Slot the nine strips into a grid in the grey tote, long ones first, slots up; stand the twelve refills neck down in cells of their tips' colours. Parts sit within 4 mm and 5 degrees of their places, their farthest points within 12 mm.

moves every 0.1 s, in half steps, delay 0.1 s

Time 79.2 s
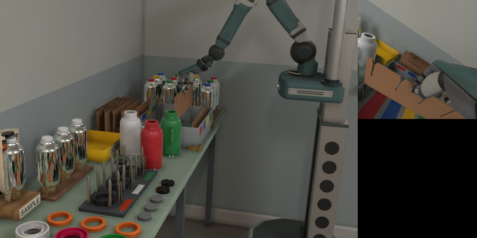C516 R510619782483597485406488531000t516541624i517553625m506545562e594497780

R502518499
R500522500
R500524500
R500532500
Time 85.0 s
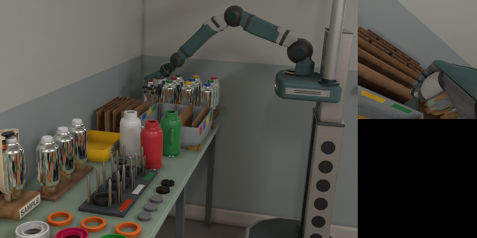C516 R461637832485599498410487541001t515535624i516559625m507544574e558533801

B550501528
B543501524
B531501518
B515500509
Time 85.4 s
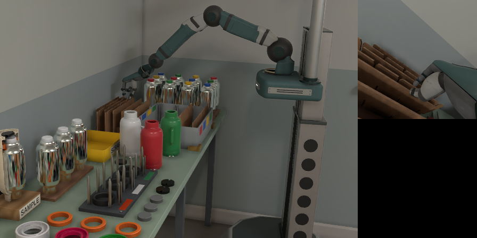C516 R436637819486599497407487534001t515535624i516559625m507544574e537533797

R504496500
hold
hold
hold
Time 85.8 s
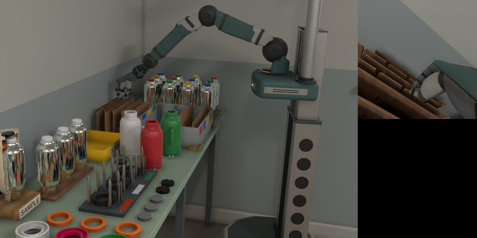C516 R435637818485599497406487533001t515535624i516559625m507544574e536533797

hold
hold
hold
hold
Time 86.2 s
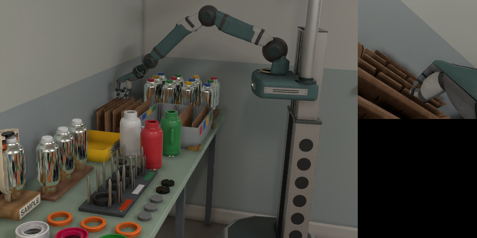C516 R435637818485599497406487533001t515535624i516559625m507544574e536533797

hold
hold
R501510504
R503522507
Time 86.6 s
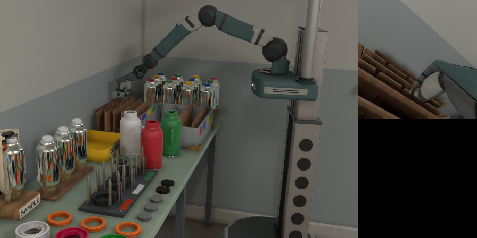C516 R435638818485599497406487533001t515535624i516559625m507544574e536533797

R502526506
R500522504
R501520502
R501518502
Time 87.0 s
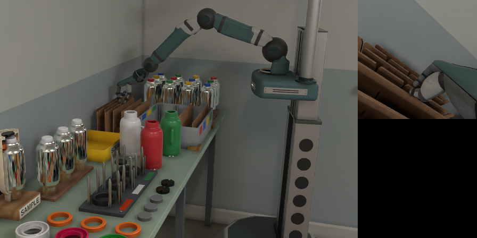C516 R435643819485599497407487533001t515535624i516559625m507544574e535537798

R500510500
R500504500500500500500t500499501
hold
hold
Rt500504500i500497500
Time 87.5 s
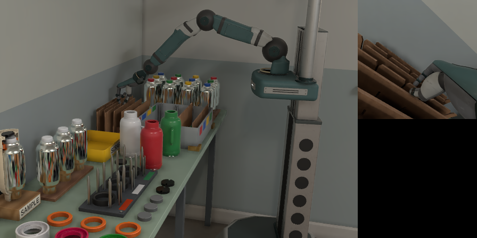C516 R435644819485599497407487533000t515536624i516559625m507544574e535538798

Rt500505500
Rt500505500i500496500
Rt500505500i501496500
Rt501506498i501494498
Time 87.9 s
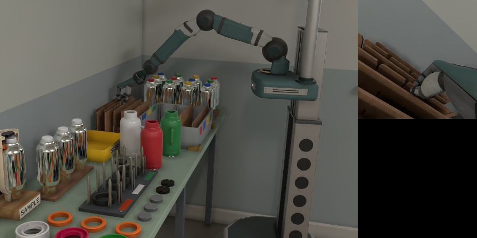C516 R435644819485599497407487533000t515540625i516556626m507544574e535538798

Rt502518492i503483492m500500497
Rt503528485i505473485
Rt504531483i506471483m500500497
R500496500t504530484i506471484m500500497
R500486500m500500497
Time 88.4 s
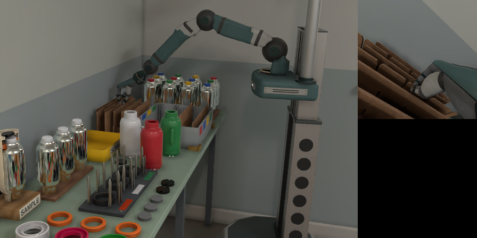C516 R435644819485599497407487533000t515542623i517554625m507544571e535538798

R500474500m500500497
R502462499m500500497
R500450500
R500432500m500500497
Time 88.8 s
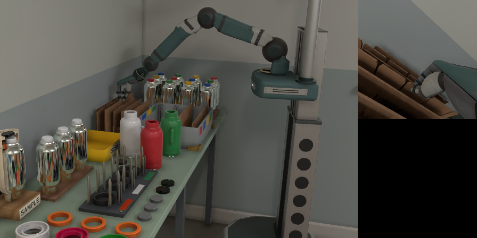C516 R435638819485599497407487533000t515542623i516554625m507544567e537532798

R500418500
R500404500
R506400498m500501498
R531418491
